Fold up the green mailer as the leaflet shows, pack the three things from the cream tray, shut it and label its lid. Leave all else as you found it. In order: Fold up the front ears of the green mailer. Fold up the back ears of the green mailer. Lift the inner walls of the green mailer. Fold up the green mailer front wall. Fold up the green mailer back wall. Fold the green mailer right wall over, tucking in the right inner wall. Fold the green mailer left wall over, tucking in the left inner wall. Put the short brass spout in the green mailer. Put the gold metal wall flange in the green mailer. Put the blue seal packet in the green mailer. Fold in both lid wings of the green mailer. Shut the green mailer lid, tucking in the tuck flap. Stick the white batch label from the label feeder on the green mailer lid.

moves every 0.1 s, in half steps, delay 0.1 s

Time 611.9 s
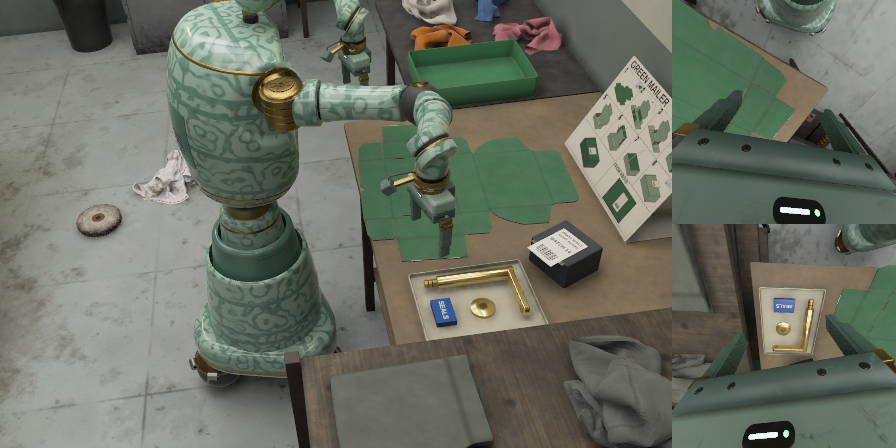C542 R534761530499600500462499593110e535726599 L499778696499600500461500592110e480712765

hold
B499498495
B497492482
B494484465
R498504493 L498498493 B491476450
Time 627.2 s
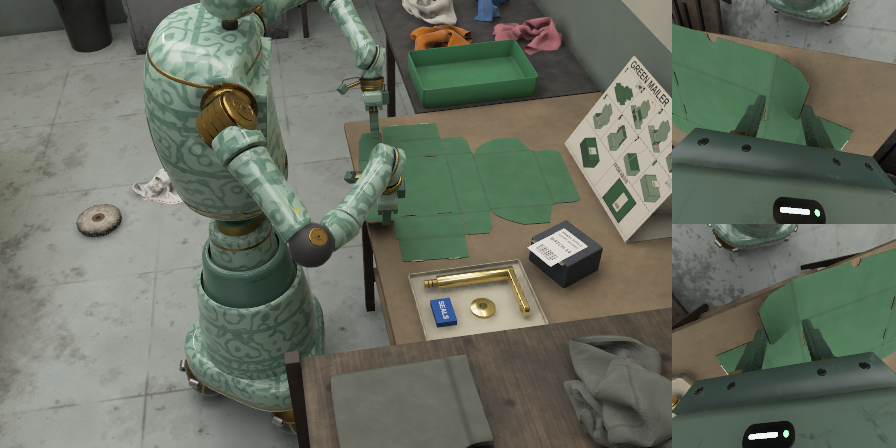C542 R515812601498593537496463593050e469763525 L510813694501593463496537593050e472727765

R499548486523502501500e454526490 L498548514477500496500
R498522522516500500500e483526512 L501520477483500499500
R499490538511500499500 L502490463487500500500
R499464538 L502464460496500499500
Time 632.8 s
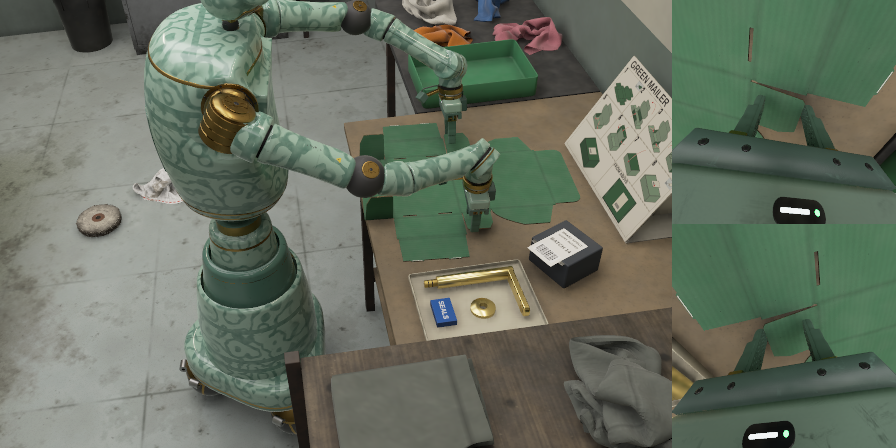C542 R569818605500599514496486599051e503753571 L565820696501599485495515599052e502736725

R496456530523500501500 L499456470477500499500
R498458537523498501500 L498456465479502501500
R497470531522498502500 L498468467479502501500
R499504489524500502500 L497504513474500499500
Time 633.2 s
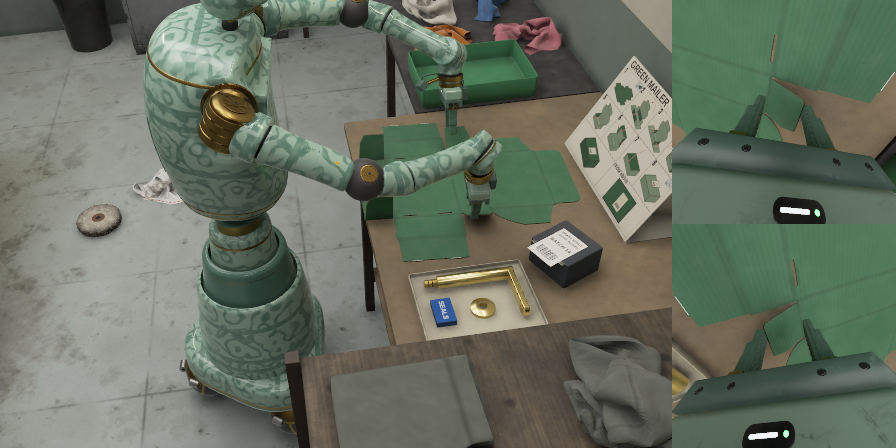C542 R569809609499597526496474596051e503752567 L565810692501596473496527596051e501732730

R502542442530500502500 L497544560470500498500
R501560446528500500500 L498560553473500498500
R499548486524500496500 L498548512478500498500
R496520523517500498500 L499520476483500499500e501522480
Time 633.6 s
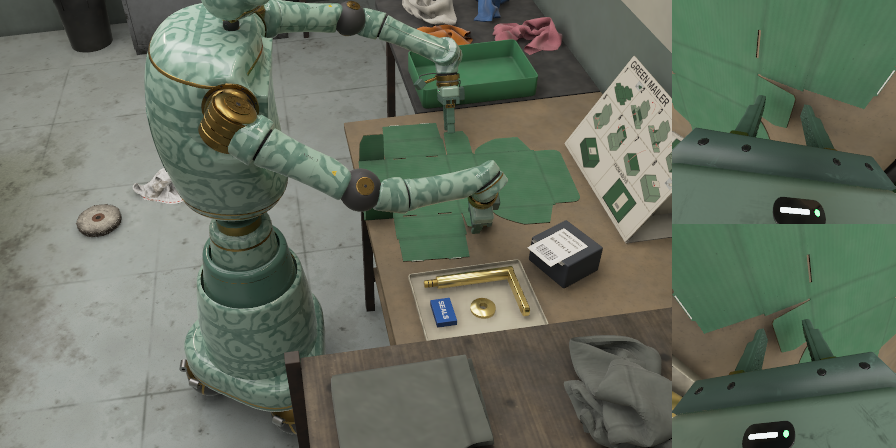C542 R569817601499590543496457590050e500755563 L564818699502590456496544590050e497740734

R498490537512500502500 L501490462488500498500
R499462541503500503500 L501464462496500499500
R498454537497500500500 L500452466503500500500
R495456543490500499500 L501456459510500501500
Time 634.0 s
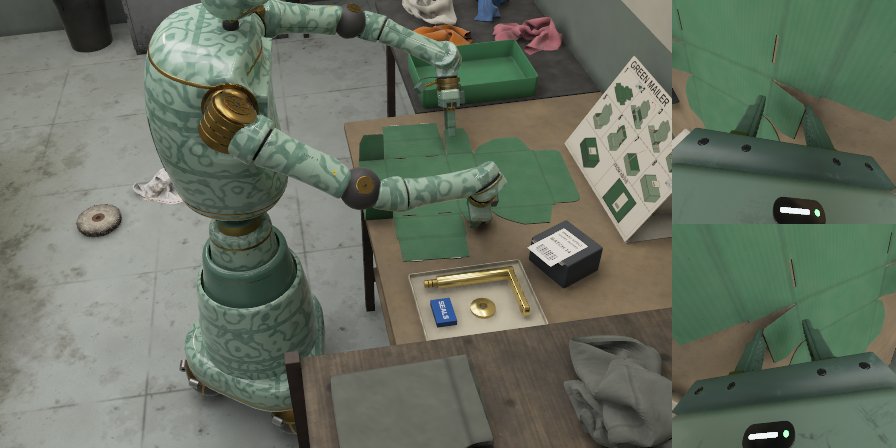C542 R569814608498587548496451587050e500756565 L565816692503587451496549587050e497741732

R497464547486500498500 L500462450514500502500
R497470557490500499500 L500468440
R496474564 L501474436
R495488569499500502500 L502488429
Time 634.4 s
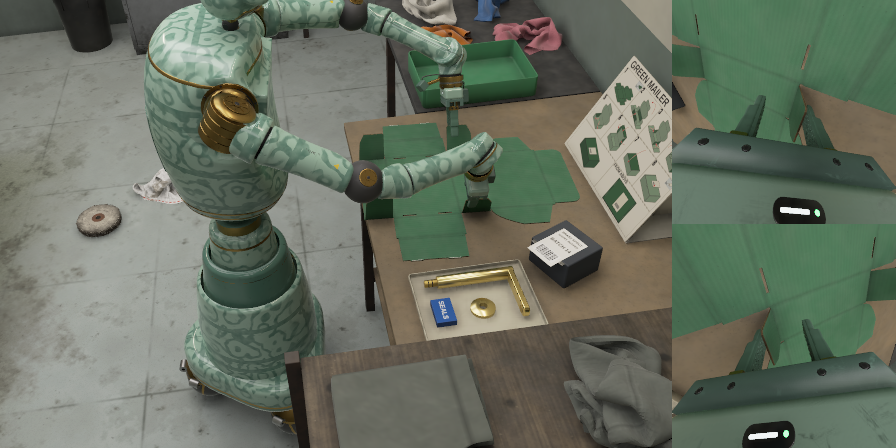C542 R569807619499591542496458591050e502754568 L565808682502590457496543590050e500735730

R497504573 L503502427500500500500e517496454
R496524570500500497500 L502522432
R496538561501500496500 L503538440
R497546544501500493500 L500548453
